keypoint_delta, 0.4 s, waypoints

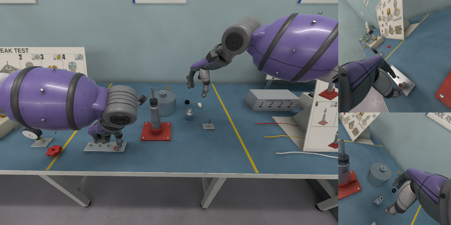R 109 254 444, 0 100 0, -49 0 87, 62, tips 15 8 125, 24 85 126, 6 85 126, -10 40 66. L -195 366 278, 0 100 0, 93 0 -36, 22, tips 15 -21 125, 15 -72 126, 7 -44 74, -10 -40 66. Base. Head 0 40. Camera 418, 0 64 77, 100 0 0

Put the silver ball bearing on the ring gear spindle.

R500500500497499504502499497t500500500i500500500m501500500r500500500 L499525500489500506512500494t500492500i500512500m500499500r500500499 B500500500 E500500
